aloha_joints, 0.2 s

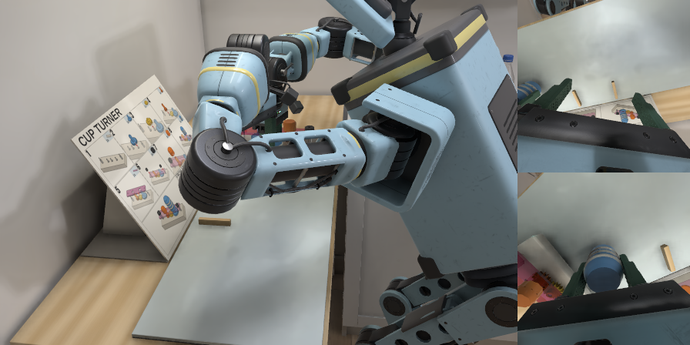R joints 133 7 -95 97 -79 85 87, 430 49 921, -1 1 -100, -6 100 1, 57. L joints 136 67 -74 135 116 -107 -113, 336 280 1025, 1 0 -100, 10 99 1, 110. Torso joints 353. Base. Camera -179 1049 1452, 49 -75 -45, -85 -53 -5
[2.381, 1.175, -1.288, 2.357, 2.024, -1.860, -1.980, 1.00, 2.314, 0.114, -1.655, 1.699, -1.371, 1.476, 1.511, 0.52, 0.353, 0.000, 0.000, 0.000]

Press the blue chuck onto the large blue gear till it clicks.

[2.380, 1.175, -1.288, 2.357, 2.023, -1.860, -1.980, 1.00, 2.350, 0.191, -1.621, 1.662, -1.328, 1.538, 1.406, 0.41, 0.353, 0.000, 0.000, 0.000]
